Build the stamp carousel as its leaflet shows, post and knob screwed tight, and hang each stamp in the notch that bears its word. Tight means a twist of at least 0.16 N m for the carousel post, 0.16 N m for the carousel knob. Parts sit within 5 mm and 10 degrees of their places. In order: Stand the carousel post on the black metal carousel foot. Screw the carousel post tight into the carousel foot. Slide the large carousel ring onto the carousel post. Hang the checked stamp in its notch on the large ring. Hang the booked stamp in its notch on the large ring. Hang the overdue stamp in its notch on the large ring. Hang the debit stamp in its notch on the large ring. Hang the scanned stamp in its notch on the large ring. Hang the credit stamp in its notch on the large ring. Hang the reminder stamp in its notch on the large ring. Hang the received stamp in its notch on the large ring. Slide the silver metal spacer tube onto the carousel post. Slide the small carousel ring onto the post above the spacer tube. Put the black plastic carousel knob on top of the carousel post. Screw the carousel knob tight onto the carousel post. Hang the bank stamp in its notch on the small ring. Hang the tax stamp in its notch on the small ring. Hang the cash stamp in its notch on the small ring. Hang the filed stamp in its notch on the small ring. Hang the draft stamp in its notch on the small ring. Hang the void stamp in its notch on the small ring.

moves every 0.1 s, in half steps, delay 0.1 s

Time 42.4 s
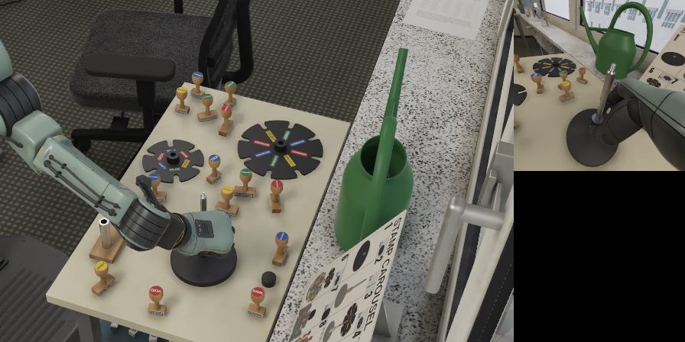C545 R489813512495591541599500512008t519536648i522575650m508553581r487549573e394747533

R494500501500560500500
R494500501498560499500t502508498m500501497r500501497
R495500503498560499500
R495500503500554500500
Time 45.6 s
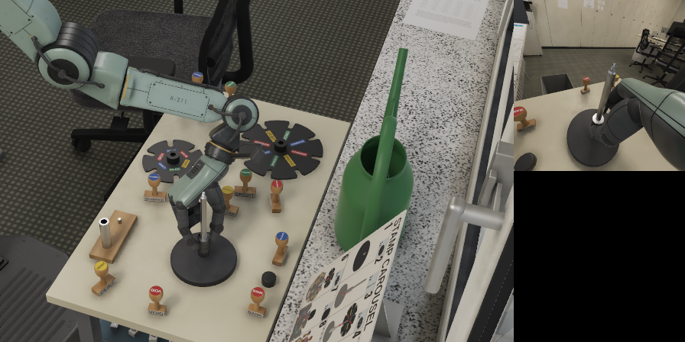C545 R489813513517591462409500459009t520536648i521575650m508554576r487552568e425734555

R500500500500490500500t500499500i500501500
R498500499500478500500
R496502499500464500500t500499500
R494502498500452500500t500499500i500501500
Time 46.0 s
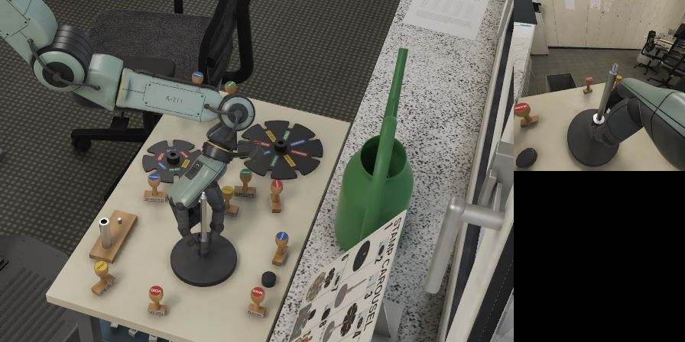C545 R489813513521591465414500448011t520535648i521577651m508554576r487552568e417740556

R494502498500444500500t500497500i500502500
R495500496500440500500
R495500496498438499500i500503500m500499503r500499502
R497502495498438499500i499502500m500499507r500497507
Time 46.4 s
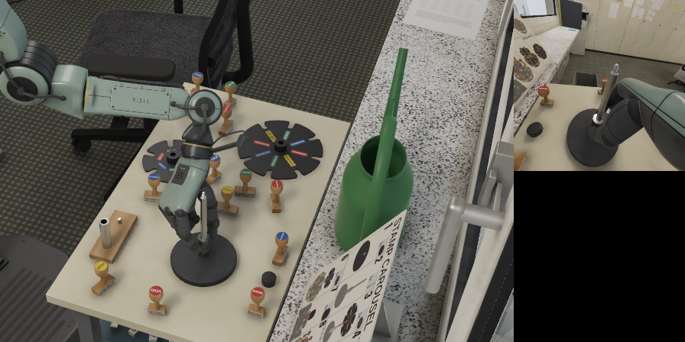C545 R489813513533592478444500417015t520532648i521579650m508554576r487552568e396749556

R497502495498438499500m500500507r500497508
R497502495500438497500m500501506r500498508
R498502496501440498500m500501504r500499505
R499500494501440498500r500500503
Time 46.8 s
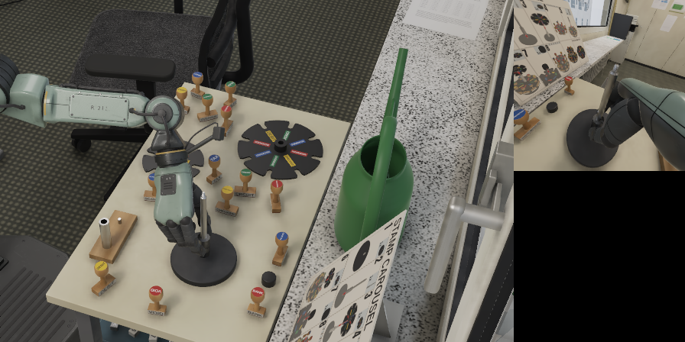C545 R489814513540592496489500401016t520532648i520581650m508553584r487549577e379753555

R499500494500444497500m500500503r500500502
R500502497500448497500
R500502497500452497500
R501500496501456498500m499500502
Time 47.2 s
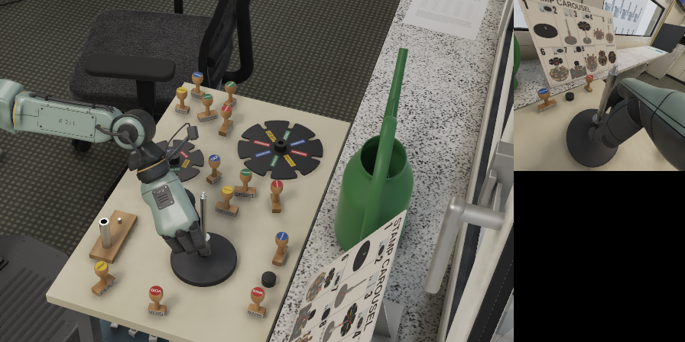C545 R489814512538592512530500405016t520532648i520581650m508553587r487548580e370754555

R502498494501460498500
R501500496500462497500m500499501
R500502497500462500500m500499501
R501502498500462500500
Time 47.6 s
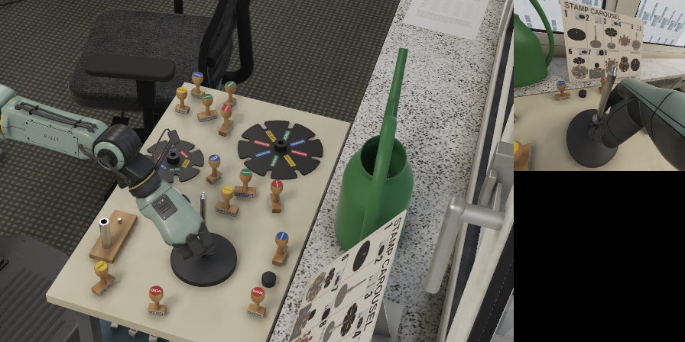C545 R489813512533591524559500419016t520532648i520581650m508553589r487548580e370754554

R502500497500462500500
R504500495500460500500
R504500495500456500500
R504500498500454500500
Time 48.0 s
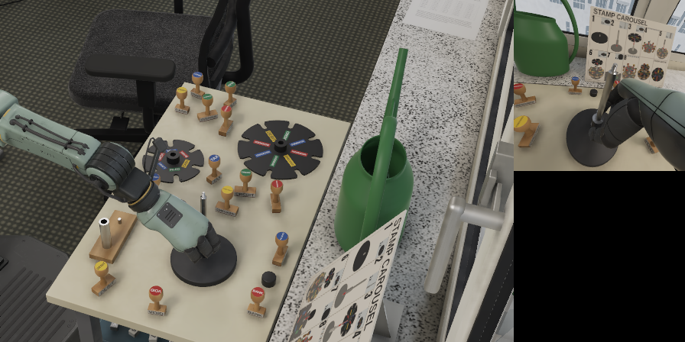C545 R489814512524591532580500441015t520532648i520581650m508552590r487548580e375754550

R504500498502450501500
R504498498502446501500
R505498497500442500500
R504500498500440500500
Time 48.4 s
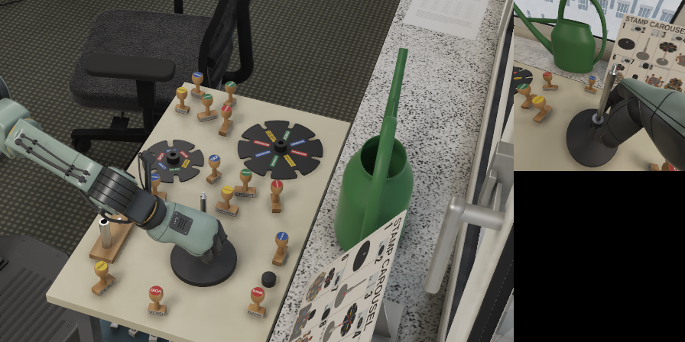C545 R489813512509591539597500477015t520532648i520581650m508552590r487548580e386751540

R506500499502440501500
R506500499502438501500
R506500499500440500500
R504500501499446502500
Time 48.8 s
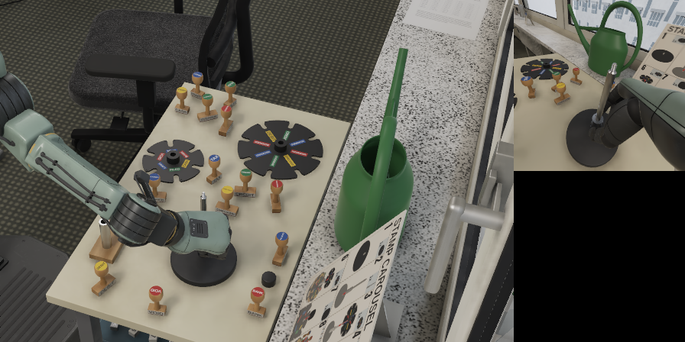C545 R490813512491591540597499523015t520532648i520581650m508552590r487548580e402742527

R503498502500456503500
R503498502500468503500
R502500501500482500500
R500498500500494500500
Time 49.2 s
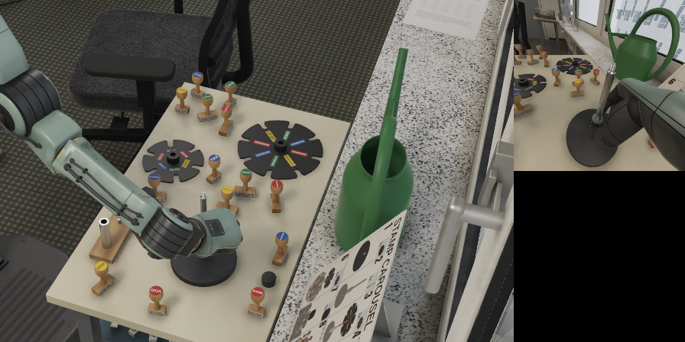C545 R490813512479591535586500551015t520532648i520581650m508552590r487548580e414733520

hold
hold
Rt500499501i500498500
R500502500t500502501i501494500
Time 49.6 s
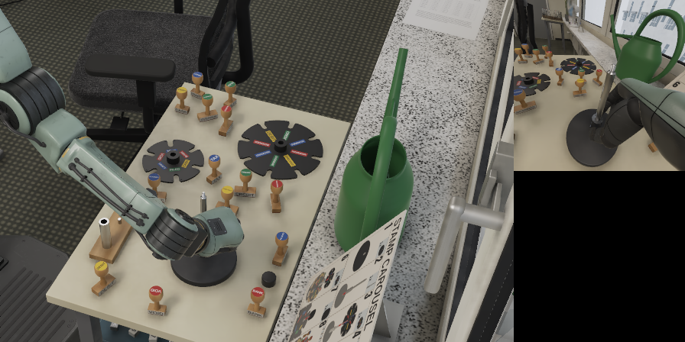C545 R490813512479591535585500552015t520532648i520581650m508552590r487548580e414733520

Rt500504500i501493499
Rt500506500i501494500
Rt500505500i500499500
R497500500t500501499i500498499
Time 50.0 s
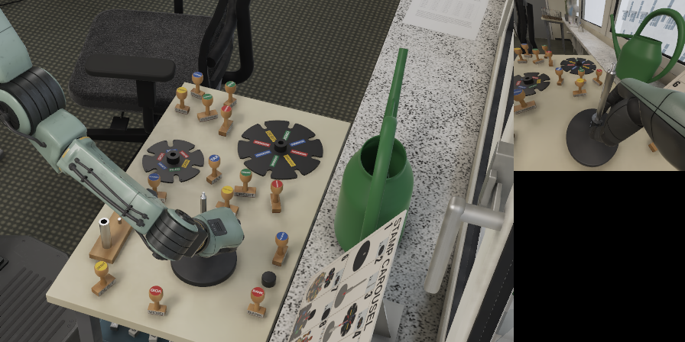C545 R490813512479591535585500552010t520535649i521576651m508552590r487548580e414733520

R497502500497502500500t500504499i500494498m500500499r500500499
R497502500499510502500t500507498i501489497m500499496r500500496
R497500500500520500500t501508498
R496500499500534500500m500500496r500500496
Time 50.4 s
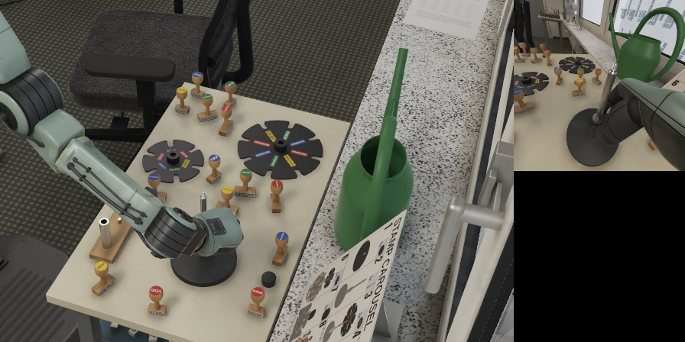C545 R490814512480591536588501547008t519536649i521575650m508552587r487549577e410737522

R495500496500548500500m500500496r500500497
R494500498500556500500m500500496r500500497
R493500499498560499500m500500496r500501497
R493500499498560499500
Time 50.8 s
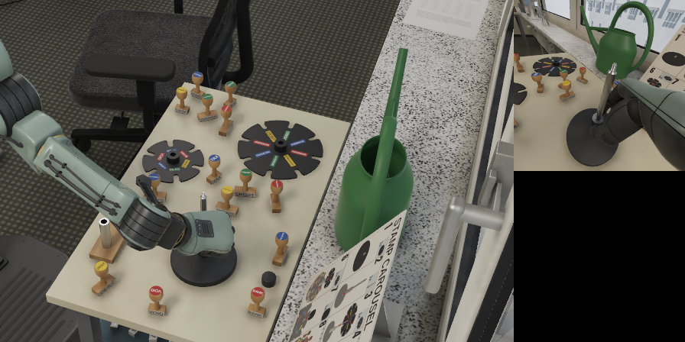C545 R489814512494591540599501512008t519536648i521575650m508552582r487549573e394747534

R494500501501560498500m500500496r500501497
R494500501501560498500
R493500502500560500500m500501497r500501497
R495500503499556502500
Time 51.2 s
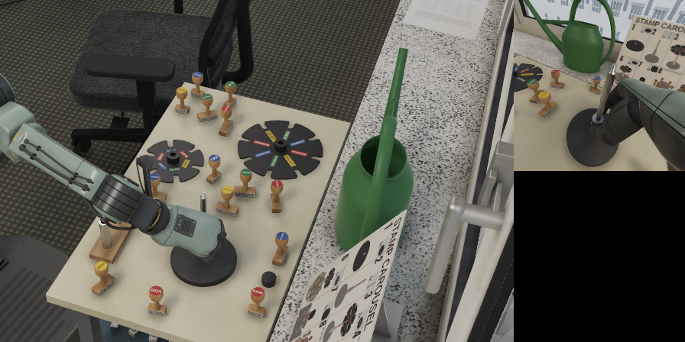C545 R489814512513591539594501466008t519536648i521575650m508552578r487550570e380753546

R496500502498550499500
R496500502498546499500m500501498r500501499
R496500502498544499500
R498500503500540500500
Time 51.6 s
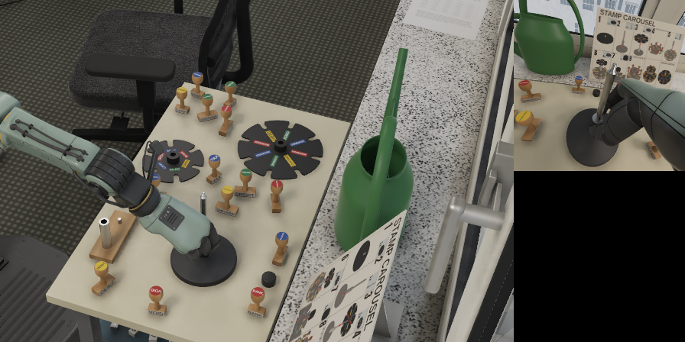C545 R489814512527591531575501433009t519536648i521575650m508554576r487551568e372754553

R498500503500538500500
R498500503500538500500
R498500503500538500500
R498500503499540502500
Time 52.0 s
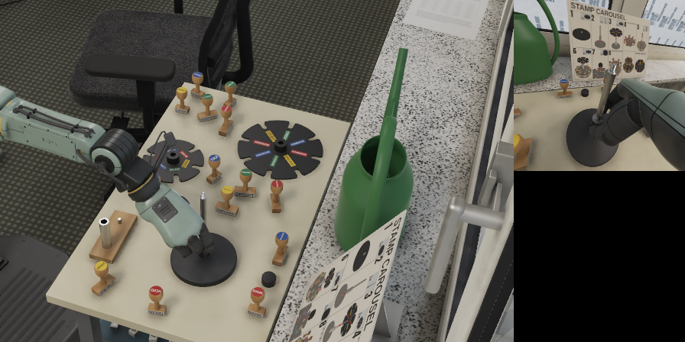C545 R489814512535591521551500414009t519536648i521575650m508554575r487551568e370754555

R499500504499542502500
R499500504500544500500
R499500504500548500500
R499500504500554500500
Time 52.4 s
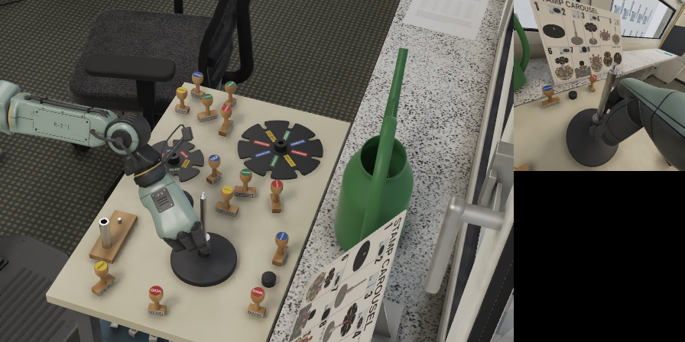C545 R488814512540591508520500402009t519536648i521575650m508554575r487551568e373754555

R501500506502558501500
R501500506502560501500
R502500507500560500500
R503500505502560501500
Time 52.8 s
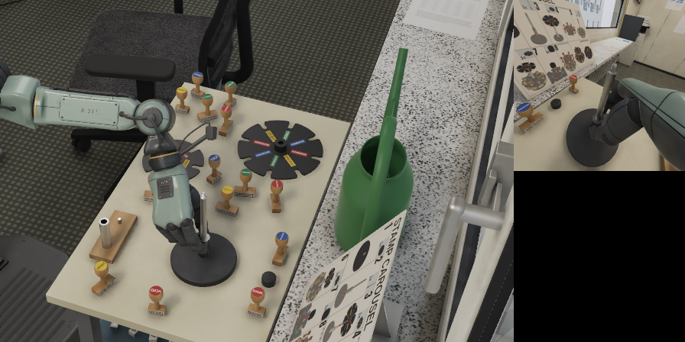C545 R488814513540591490476500403009t519536648i521575650m508554575r487551568e386752556

R503500505502560501500
R503500505502560501500
R505500504503560502500
R505500504503558502500
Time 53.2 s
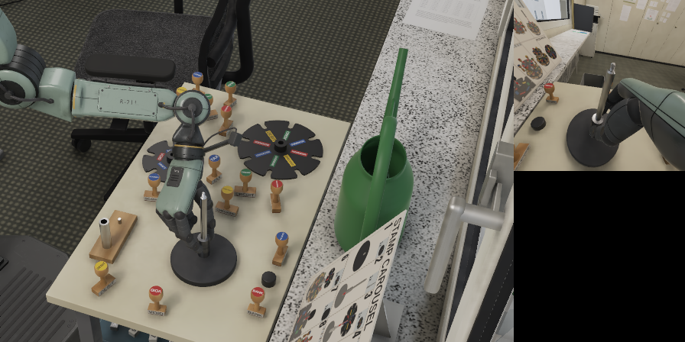C545 R488814513532591473435500424009t519536648i521575650m508554575r487551568e406745556

R506500502502556501500
R504500501502546501500
R503498500503532502500
R503498500504518501500
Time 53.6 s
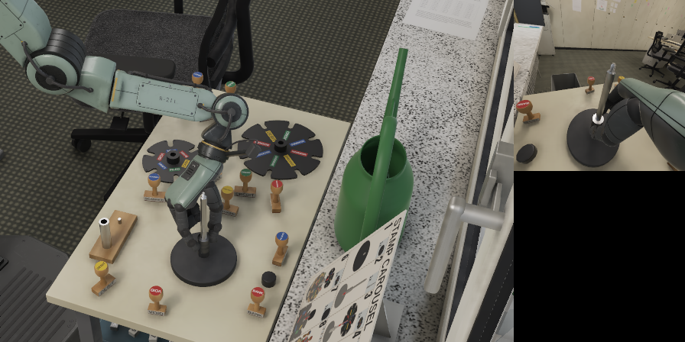C545 R489814513519591463411500454009t518536648i521575650m508554575r487551568e423735555

hold
hold
R500500500t502505499i501494498
Rt500502500i500498500
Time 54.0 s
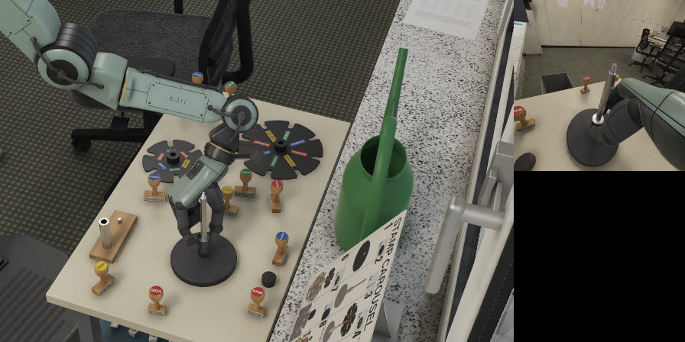C545 R489814513517591463409501459009t518536648i521575650m508554575r487551568e425734555

R500500500500490500500t500499500i500501500
R498500499500478500500
R497500498500464500500t500499500
R497500498500452500500t500499500i500501500
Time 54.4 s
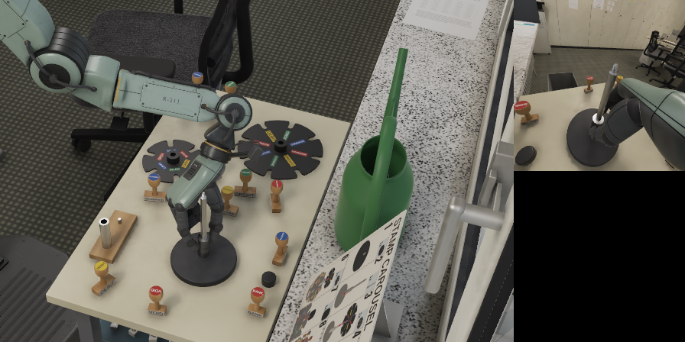C545 R489813513523592467417500444012t518534649i521577650m508554575r487551568e417740555

R494502498498444499500t500497500i499503500
R494502498498438499500
R495500496498438499500i500503500m500500502r500499502
R497500495498440499500t501500500i500501500m500499506r500499506
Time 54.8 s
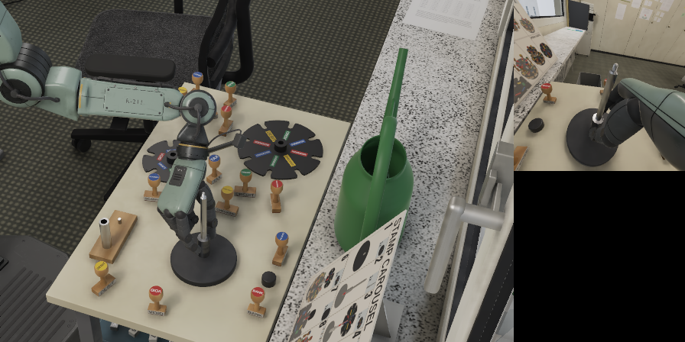C545 R489814513535592480450500414016t518532649i520580650m508554576r487551568e396749556

R497502495498438499500m500499509r500497508
R499502494500438497500m500499505r500498508
R499500494500440497500m500500503r500499506
R499500494500440497500m500500503
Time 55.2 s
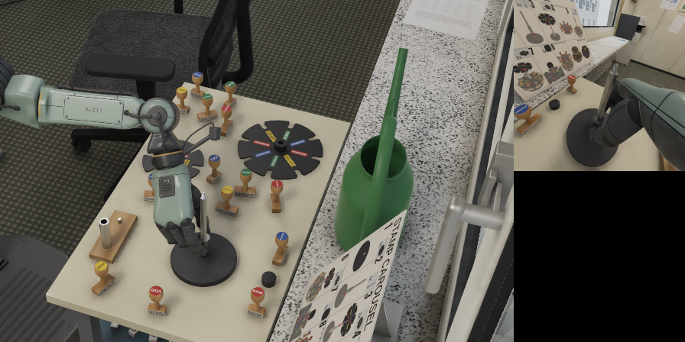C545 R489814513540592498495500400015t519532649i520581651m508552583r487548578e379753555

R499502494500444497500r500500502
R501500496500450497500m500500503
R501500496501452498500m500500503
R501500496501456498500
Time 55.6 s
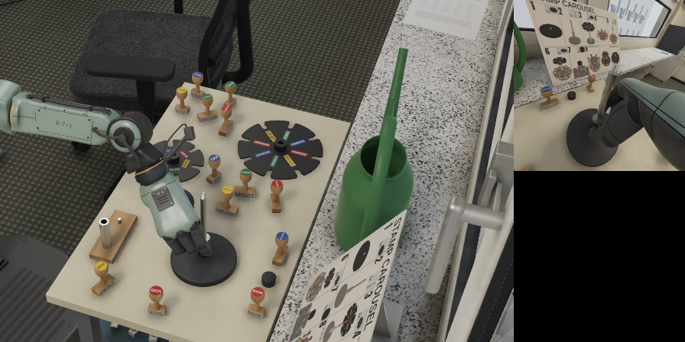C545 R488814512537592514535500406015t519532649i520581651m508552587r487548580e370754555

R501500496500460497500m500500503
R501500496500462497500
R502500497500464500500
R502500497500464500500
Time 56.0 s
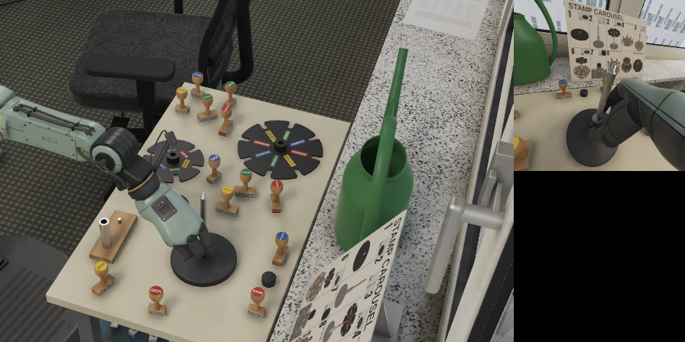C545 R489814512532591525561500421015t519532649i520581651m508552590r487548580e370754554

R502500497500462500500
R502500497500460500500
R502500497502456501500
R502500497502452501500
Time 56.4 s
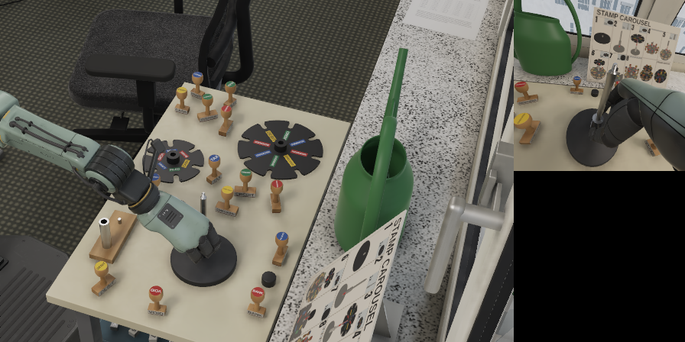C545 R489814512523591533583500444015t519532649i520581651m508552590r487548580e375754550

R504500498501448498500
R505500497501446498500
R505500497500444500500
R506500499499440502500
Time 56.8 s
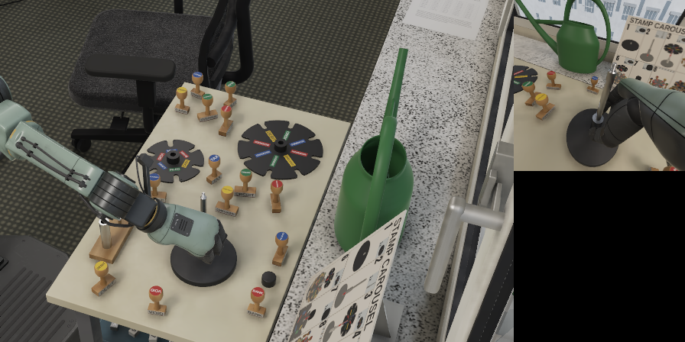C545 R489814512508591540598499482015t519532649i520581651m508552590r487548580e386751541

R506500499500438503500
R506498499502440501500
R504498501502442501500
R504500501499444502500
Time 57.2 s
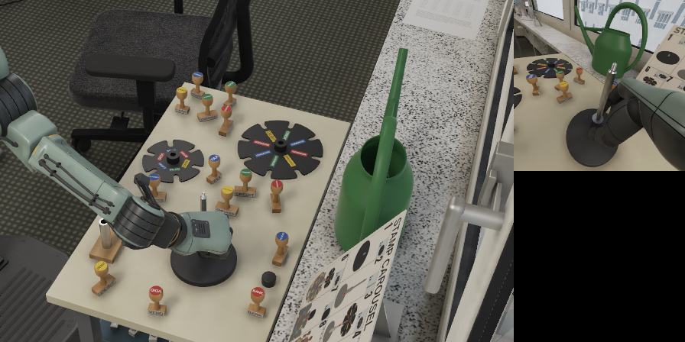C545 R489814512489591539596499528015t519532649i520581651m508552590r487548580e402742527

R504500501499454502500
R503498502500468503500
R500498503500482500500
R499498502500494500500
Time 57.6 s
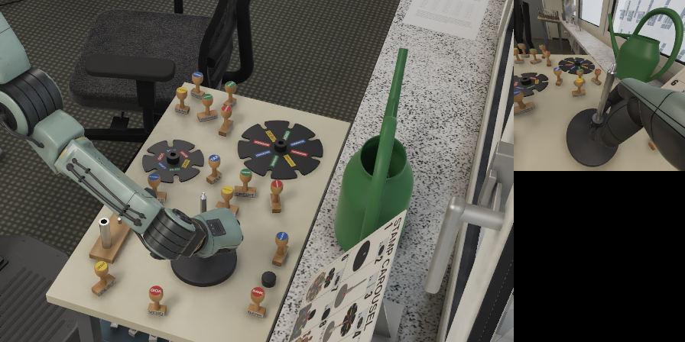C545 R490814512479591535585499552015t519532649i520581651m508552590r487548580e413734520

R497500500
hold
hold
hold
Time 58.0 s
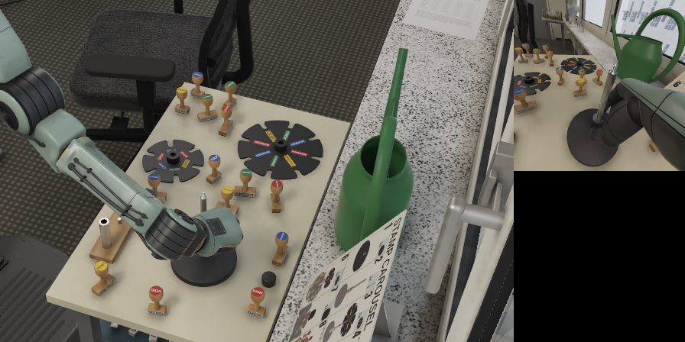C545 R489814512479591535585500552015t519532649i520581651m508552590r487548580e413733520

R501500498t500502500i500496499
Rt501505500i501493500
hold
Rt500504500i500501500
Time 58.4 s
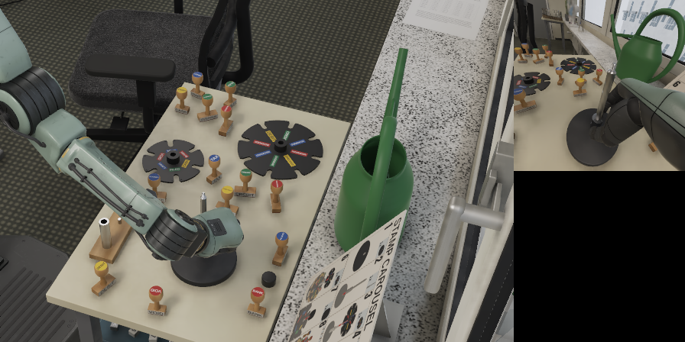C545 R490814512479591535585500552010t519536649i521577651m508552590r487548580e414733520

Rt500501500i500496499
R500500500499502502500t501504499i501492498m500500498r500500498
R500500500499510502500t501508498i502488497m500499496r500500496
R498500499500520500500
R497500498498536499500t500509498m500500496r500500496
